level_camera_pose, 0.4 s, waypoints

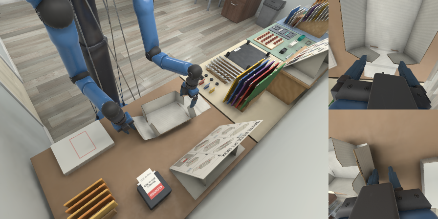R -126 838 461, 28 95 11, -80 29 -52, 30. L 198 810 664, 1 100 0, -53 1 85, 93. Base. Camera 914, 6 81 58, 100 -7 0
R468709365528595511420529448030 L549703416501600500447501585093 B500500500

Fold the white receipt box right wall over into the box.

R469710365 L548705415500600500447500585049
